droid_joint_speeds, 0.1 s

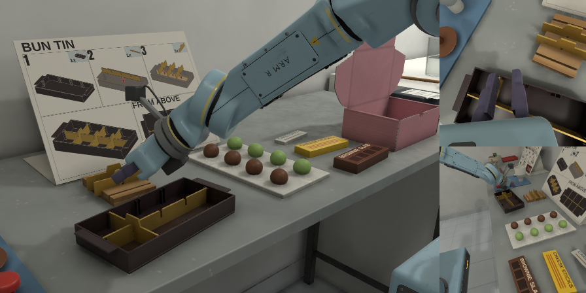R joints -84 47 -50 102 119 20 82, 506 490 92, 64 45 -62, 58 -81 1, 21. Torso joints 464. Camera -94 827 369, 71 -63 -33, -66 -75 2

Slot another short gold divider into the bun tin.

[0.59, -0.08, 0.29, -0.18, -0.75, 0.75, -0.48, 0.71, 0.000]
